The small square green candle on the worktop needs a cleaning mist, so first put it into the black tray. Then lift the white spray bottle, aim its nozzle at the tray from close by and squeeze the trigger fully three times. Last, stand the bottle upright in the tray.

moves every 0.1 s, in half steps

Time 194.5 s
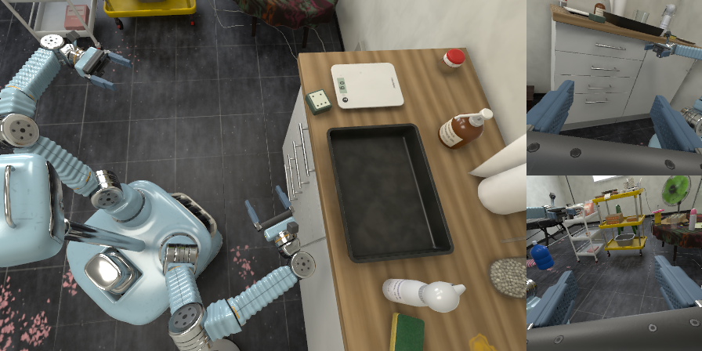C571 R511705304455507589589501545094e467697214 L395698403594507466467493406094e331688343

R499496498 L499498498
R499492498 L499492498
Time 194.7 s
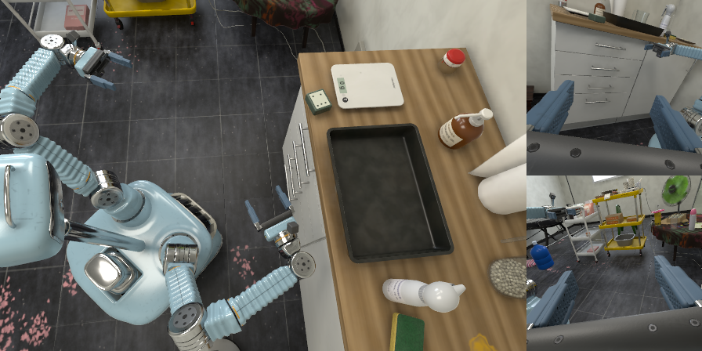C571 R511705304455507589589501545094e467697214 L395699402594507466467493406094e331688343

R499478498e500482500 L499478498e500482500
R499462498e500464500 L497460500e500464500
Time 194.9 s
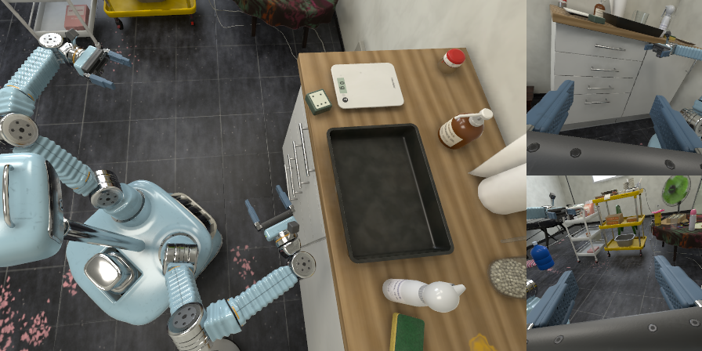C571 R511703304455507589589501545094e467696214 L395696402594507466467493406094e331688343

R499446498e500452500 L497446500e500452500
R497442500e498452501 L499442498e500452500
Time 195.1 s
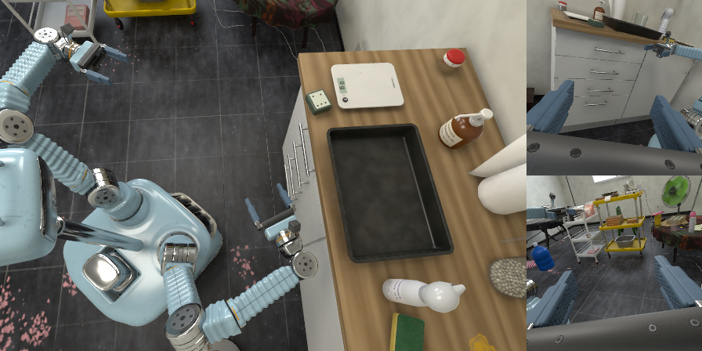C571 R511698304455507589589501545094e467692214 L395691403594507466467493406094e331683343

R497444500e500454500 L499444498e500454500
R499450498e500454500 L499450498e500454500
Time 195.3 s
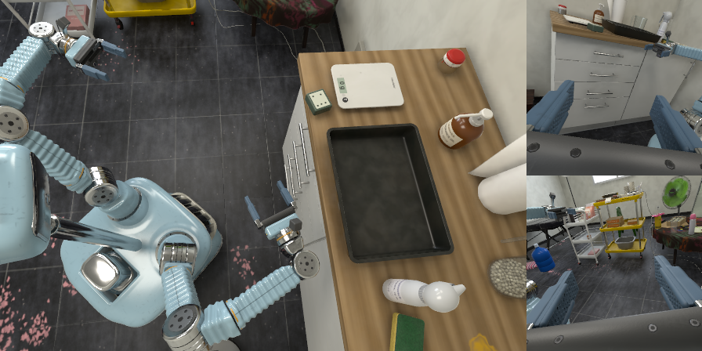C571 R511692304455507589589501545094e467687214 L395685403594507466467493406094e331678343

R499462498e502456499 L499462498e500454500
R499478498e502466499 L499478498e501466502
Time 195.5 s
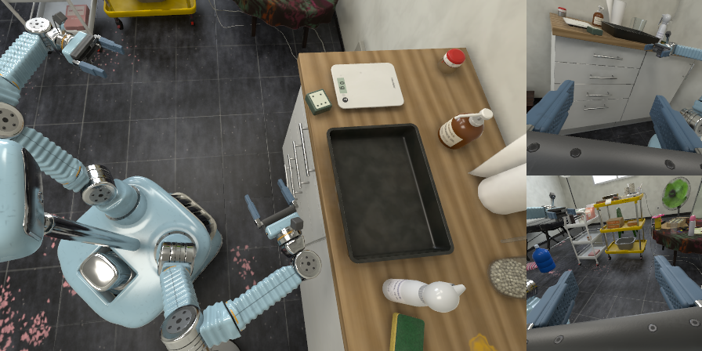C571 R511689304455507589589501545094e467682214 L395682402594507466467493406094e331674343

R499490498
hold
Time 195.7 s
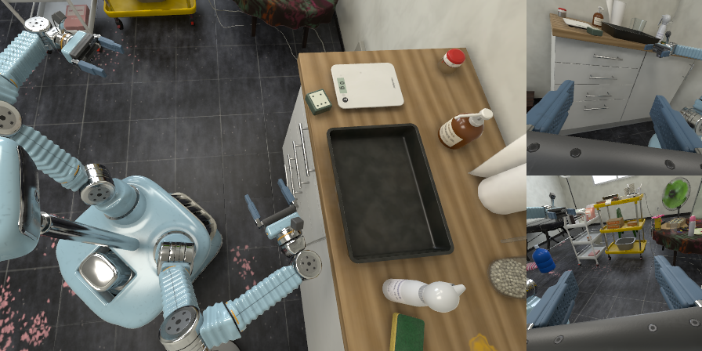C571 R511689304455507589589501545094e467680214 L395682402594507466467493406094e331671343

hold
hold
hold
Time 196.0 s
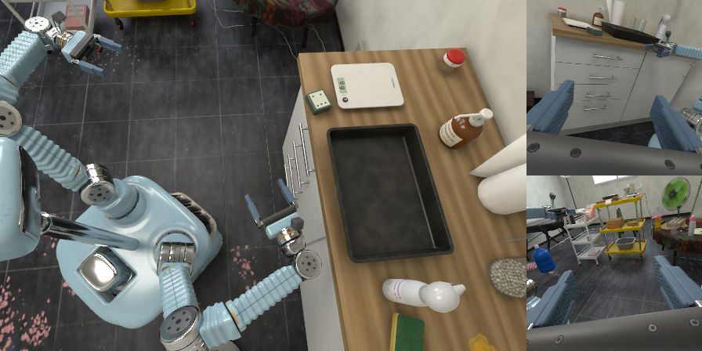C571 R511689304455507589589501545094e467680214 L395682402594507466467493406094e331672343

R502496506500508500496
R506494515497516500500
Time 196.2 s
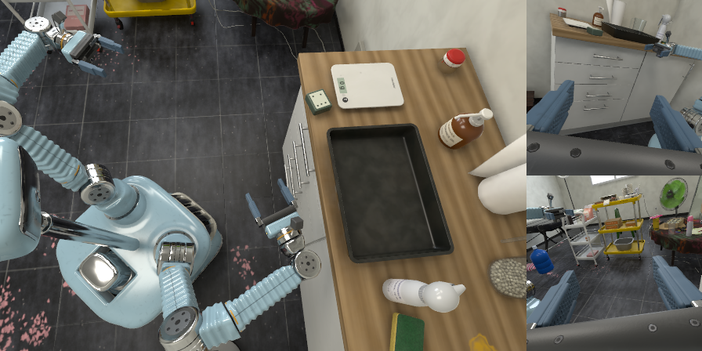C571 R511689305456507590590501544090e467681214 L395682402594507466467493406094e331672343

R510490525496528498500
R513488532496534498500
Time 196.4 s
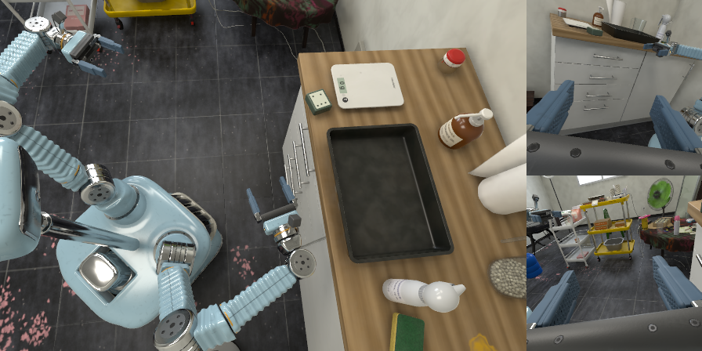C571 R512688307464508593593501537090e465681212 L395682402594507466467493406094e331672343

R514486534496538498500
R515486536497540500500
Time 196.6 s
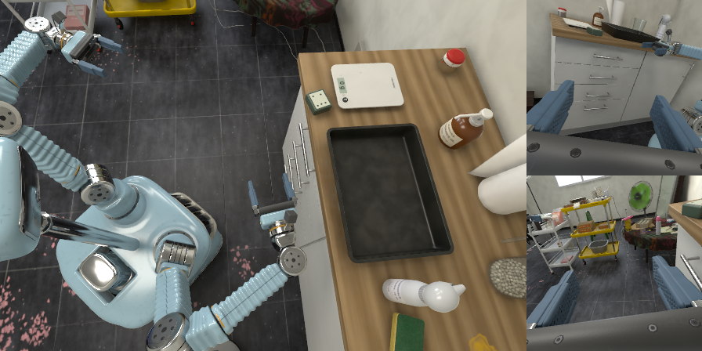C571 R514687311476510597597501524090e461681211 L395682402594507466467493406094e331672343

R517486535497540500500
R518484536497540500500
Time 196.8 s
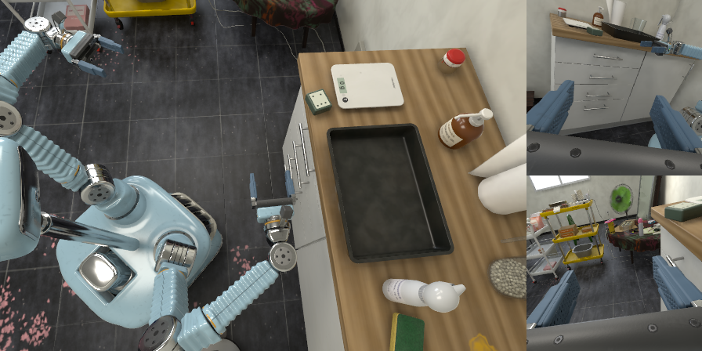C571 R516686315492511599600501508090e457681209 L395682402594507466467493406094e331672343

R520482535499540498500
R520480532500542497500
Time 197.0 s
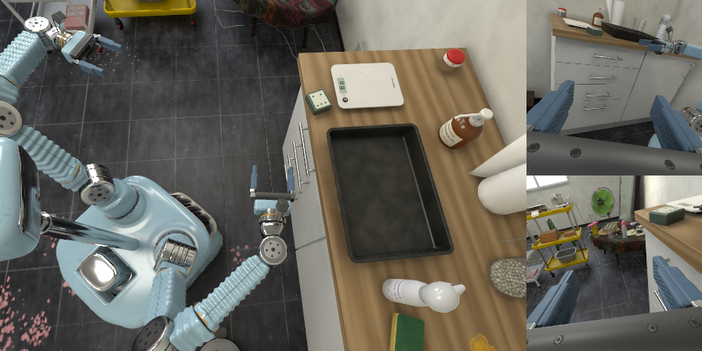C571 R518684319506512599600500494090e454680209 L395682402594507466467493406094e331672343

R521478529502540496500
R522476531502540496500
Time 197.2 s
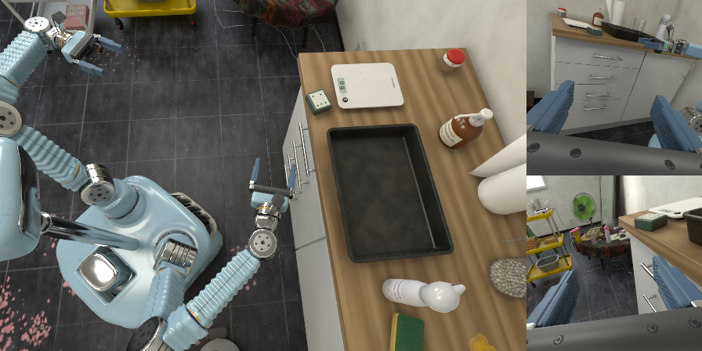C571 R520683322519511597598499481090e452680209 L395682402594507466467493406094e331672343

R522474531504540495500
R523472530504540495500
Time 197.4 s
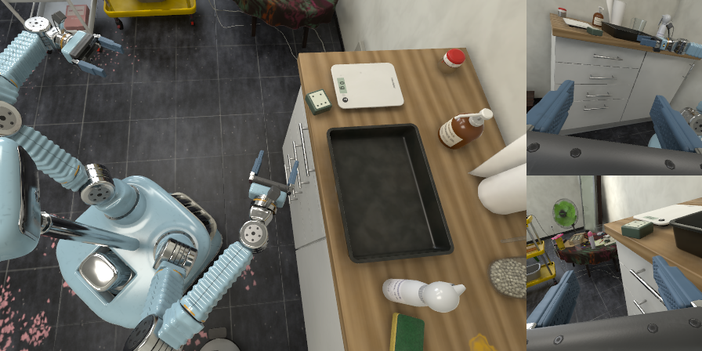C571 R523680325533510594594498467090e450679210 L395682402594507466467493406094e331672343

R524472527507540495500
R526470526508538494500
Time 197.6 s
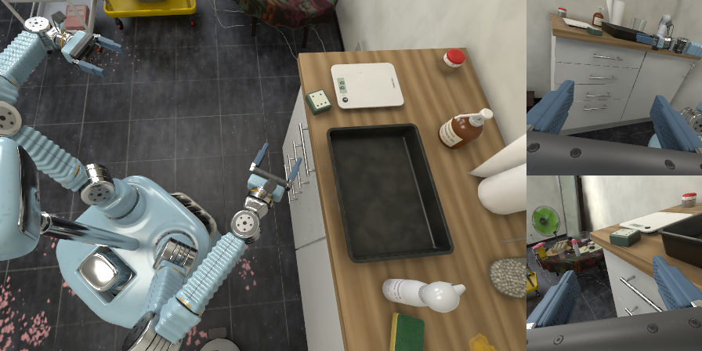C571 R525678328542508590591497458090e450677212 L395682402594507466467493406094e331672343

R526466526510538493500
R526464526509538491500
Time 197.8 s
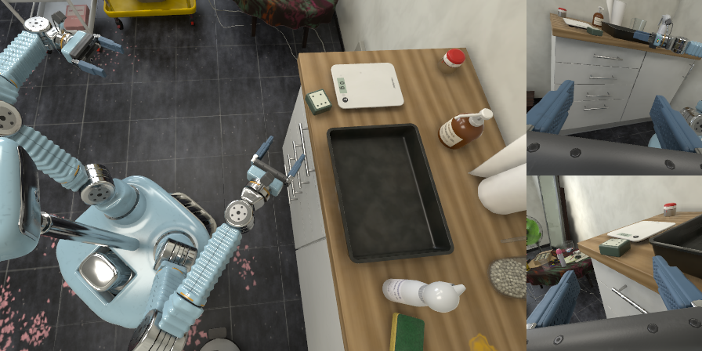C571 R527676330554505584584497447090e453677213 L395682402594507466467493406094e331672343

R526462526510538490500
R528462527511538492500
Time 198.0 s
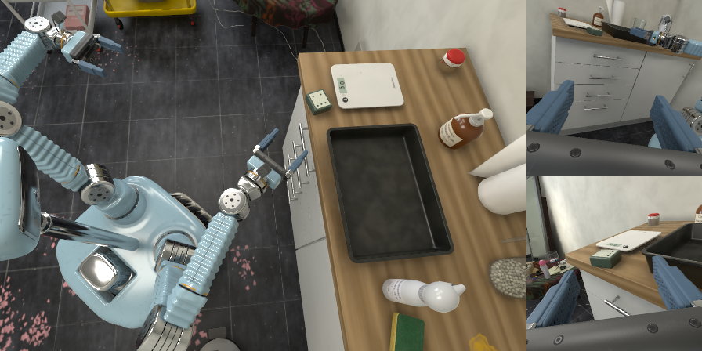C571 R530671334566499575575496434090e457676217 L395682403594507466467493406094e331672343

R530462533510538493500
R532464539506538498500
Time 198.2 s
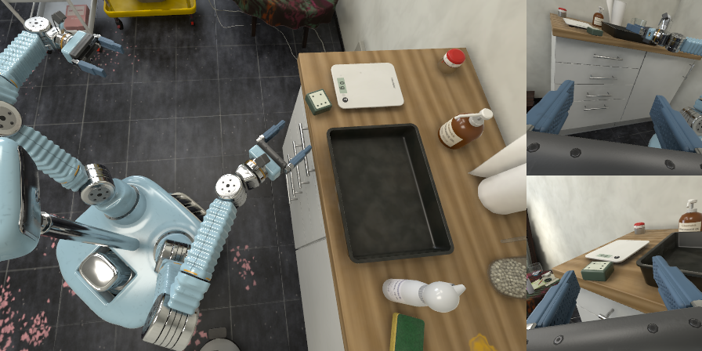C571 R534668338575496566565497424090e459673223 L395682403594507467467493406094e331672343

R533472550500538507500
R533482557496536515500
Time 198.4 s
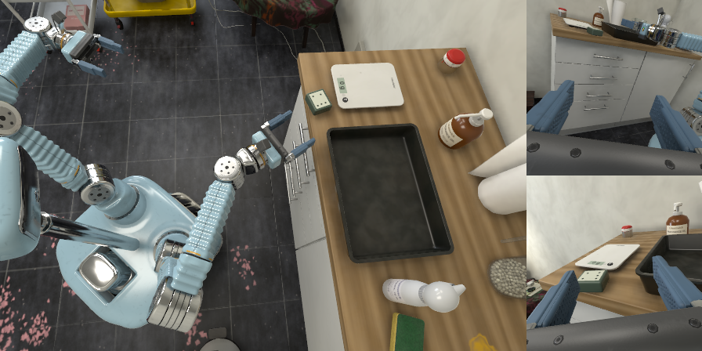C571 R537666343583499555555499417090e462670232 L395682403594507467467493406094e331672343

R530494564492530523500
R529500565490522527500
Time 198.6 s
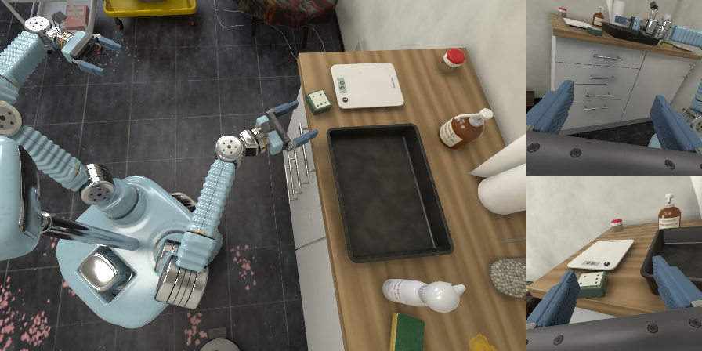C571 R540666349588508547547500412090e465668243 L395682403594507467467493406094e331672343

R523506564486516532500
R519510562484512533500
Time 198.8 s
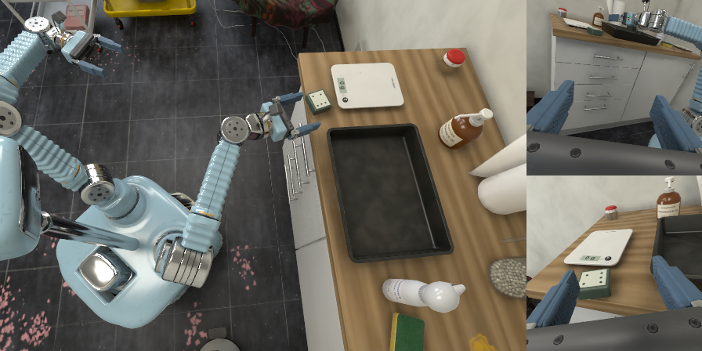C571 R543667356589520541542500409090e467667254 L395682403594507467467493406094e331672343

R514514558484508533500
R515516556485506535500
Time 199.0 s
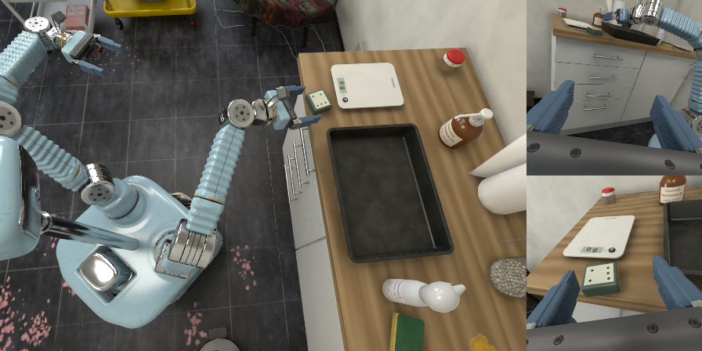C571 R544668362587533538540500408090e469668264 L395682403594507467467493406094e330672343

R512518552485504535500
R511518551485502535500
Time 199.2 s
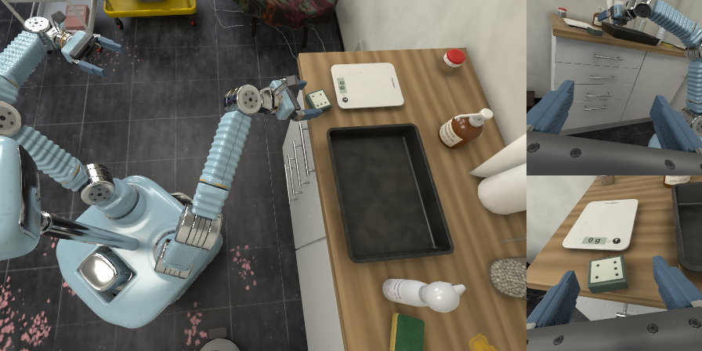C571 R545670366584542535539500408090e471670274 L395682403594507467467493406094e330672343

R508514543488502528500
R506508530492502520500
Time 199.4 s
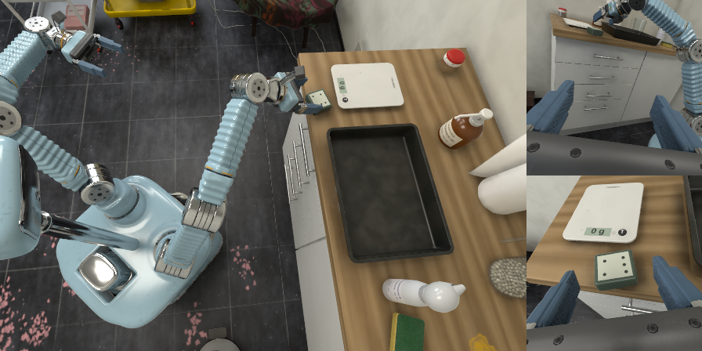C571 R546673372578555532538500408090e473674285 L395682403594507467467493406094e330672343

R503502515497500510500
hold
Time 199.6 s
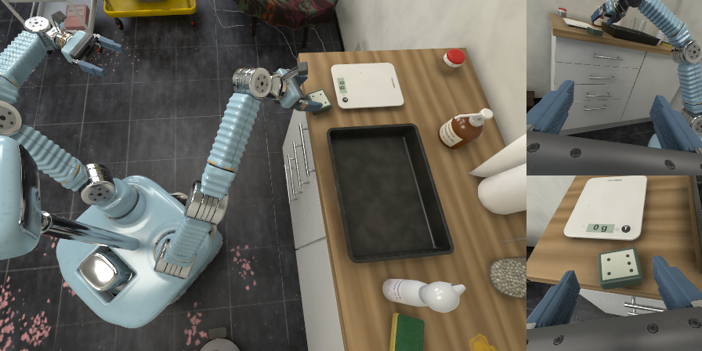C571 R546673374576557531538500408090e474676290 L395682403594507466467493406094e330672343

R502496496500500500500
hold
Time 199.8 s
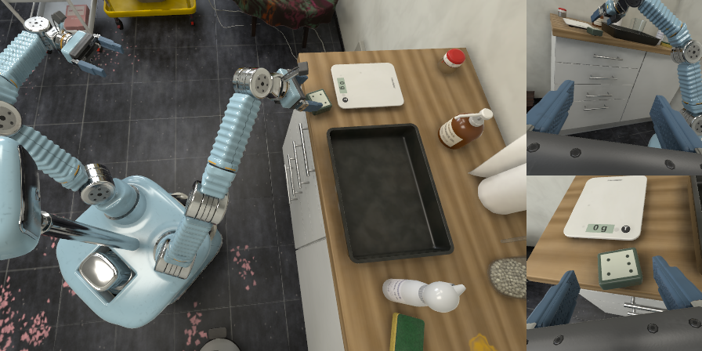C571 R546673373576557531538500408090e474676290 L394682403594507466467493406094e330672343

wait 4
R501494494
hold
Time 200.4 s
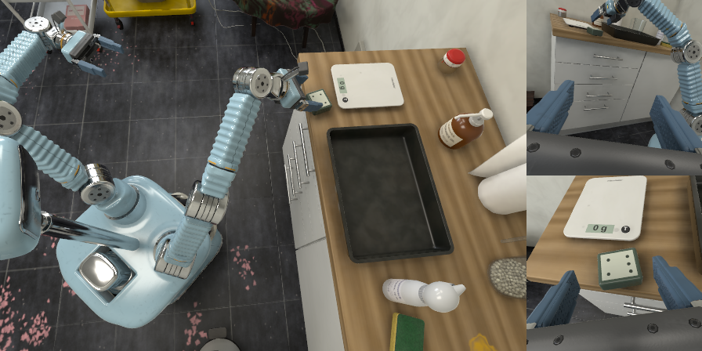C571 R547673373576557531538500408090e474676290 L395682403594507466467493406094e330672343

hold
hold
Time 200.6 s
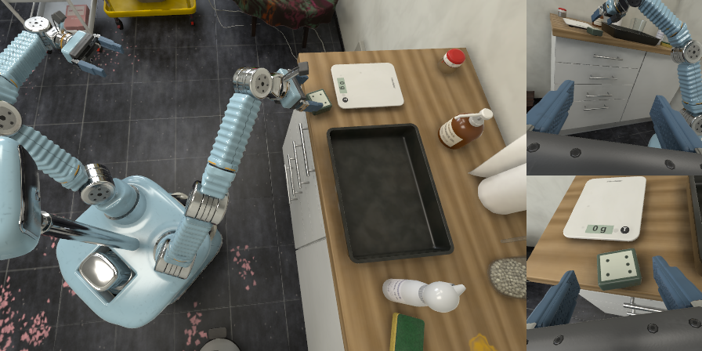C571 R547673373576557531538500408090e474676290 L395682403594507466467493406094e331672343

R510512500501500502496
R521530502
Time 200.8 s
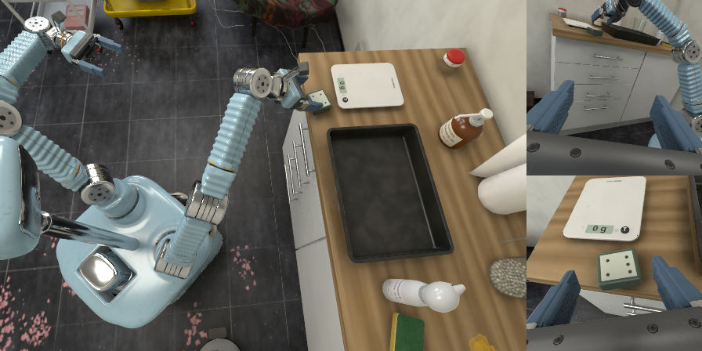C571 R547673373576557531538500408086e474677290 L394682403594507466467493406094e331672343

R533548506
R536554509
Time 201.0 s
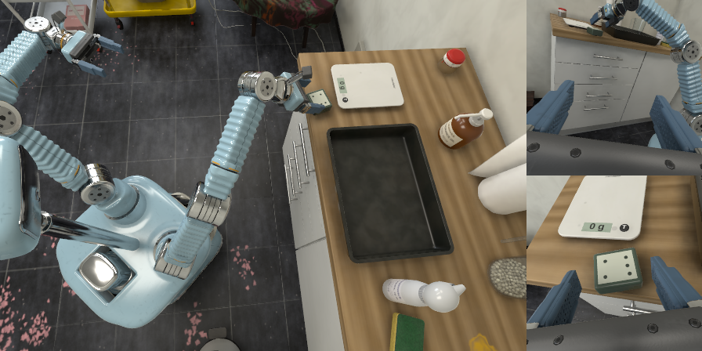C571 R550678374576558531538500408086e476677289 L395682403594507466467493406094e331672343

R536548509
R531538510
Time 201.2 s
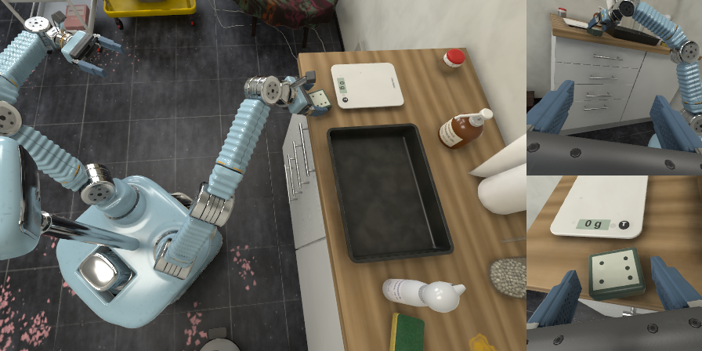C571 R554683375576558531538500408086e477678289 L395682403594507466467493406094e330672343

R523524506
R516516506
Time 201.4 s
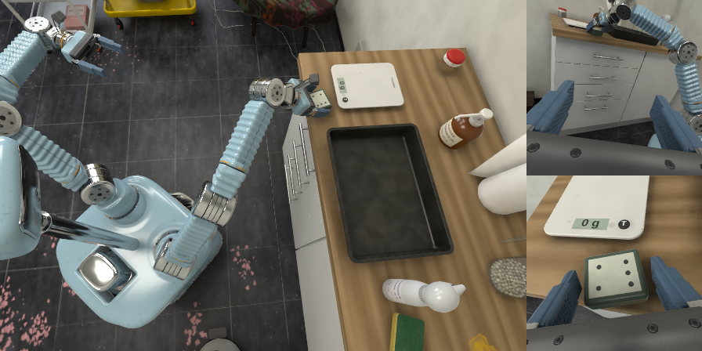C571 R556686376576558531538500407086e479679290 L395682403594507466467493406094e330672343

hold
hold
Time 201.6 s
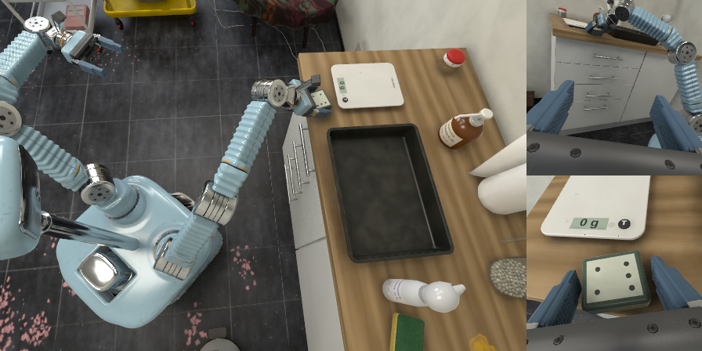C571 R558688377576558531538500407086e479679291 L395682403594507466467493406094e330672343

hold
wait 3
R500498500
